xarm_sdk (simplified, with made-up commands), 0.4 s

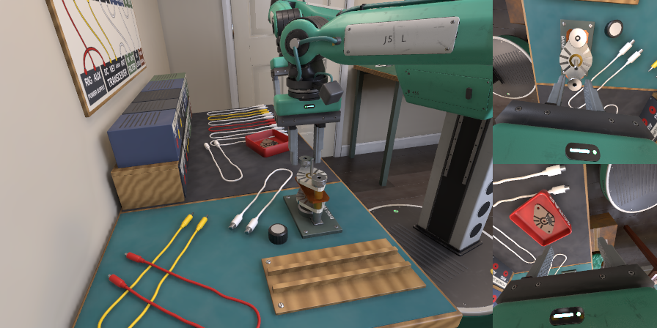R 494 -197 138, 7 26 -96, -96 29 1, 80. L 655 83 112, 0 1 -100, 92 -40 -1, 33. Base. Camera 956 490 359, -35 -82 -46, -90 43 -7
right.set_servo_cartesian([493.9, -196.9, 138.2, 179.5, 15.5, -106.9])
right.set_gripper_position(615)
left.set_servo_cartesian([654.7, 82.8, 112.5, -179.6, -0.7, 66.3])
left.set_gripper_position(258)
base.move(0.0, 0.0, 0.0)

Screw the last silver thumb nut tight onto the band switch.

right.set_servo_cartesian([494.0, -196.7, 138.3, 179.5, 15.5, -106.9])
left.set_servo_cartesian([655.2, 83.5, 112.2, -179.9, -0.8, 96.2])
left.set_gripper_position(111)
base.move(0.1, 0.0, 0.0)
